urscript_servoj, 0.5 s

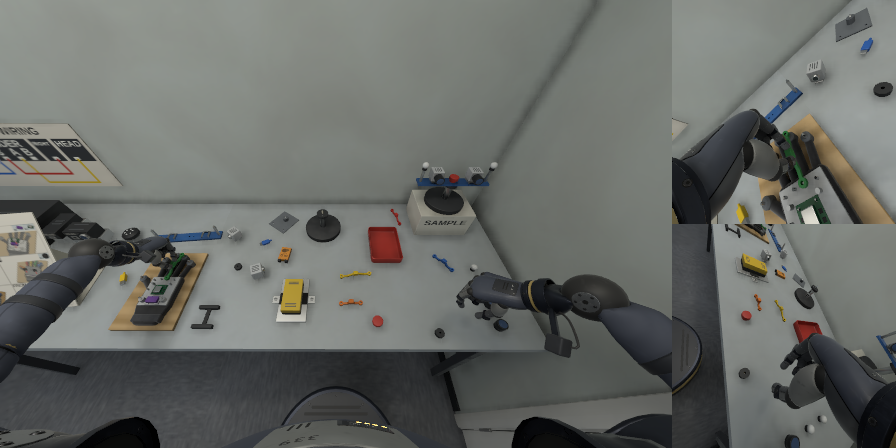R joints -43 66 25 127 82 -53 -32, 341 -329 144, 0 0 -100, 65 76 0, 13, tips 15 27 124, 15 67 125, 6 43 74, -10 40 66, -22 39 59. L joints 11 62 -16 76 71 -43 -12, 525 533 70, 1 0 -100, -100 7 -1, 4, tips 15 -32 124, 16 -58 126, 7 -45 63, -10 -42 56, -22 -42 51. Torso joints 800. Base. Head 0 48. Camera 129 0 690, 67 0 -74, 0 -100 0
servoj([-0.7426, 1.1463, 0.4325, 2.2199, 1.4346, -0.9205, -0.5629]) # right
rq_move(221) # right
set_thumb([0.015, 0.027, 0.124]) # right
set_index([0.015, 0.067, 0.125]) # right
set_middle([0.006, 0.043, 0.074]) # right
set_ring([-0.010, 0.040, 0.066]) # right
set_little([-0.022, 0.039, 0.059]) # right
servoj([0.1858, 1.0802, -0.2844, 1.3350, 1.2442, -0.7532, -0.2147]) # left
rq_move(243) # left
set_thumb([0.015, -0.032, 0.124]) # left
set_index([0.016, -0.058, 0.126]) # left
set_middle([0.007, -0.045, 0.063]) # left
set_ring([-0.010, -0.042, 0.056]) # left
set_little([-0.022, -0.042, 0.051]) # left
set_torso([0.800])
set_base([0.000, 0.000, 0.0000])
set_head([-0.0003, 0.8362])

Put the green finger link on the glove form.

rq_move(220) # right
set_middle([0.006, 0.044, 0.073]) # right
servoj([0.1883, 1.0687, -0.2889, 1.3213, 1.2419, -0.7450, -0.2258]) # left
rq_move(255) # left
set_thumb([0.016, -0.044, 0.121]) # left
set_index([0.018, -0.047, 0.122]) # left
set_ring([-0.010, -0.043, 0.056]) # left
set_little([-0.022, -0.041, 0.051]) # left
set_base([0.000, 0.000, 0.0002])
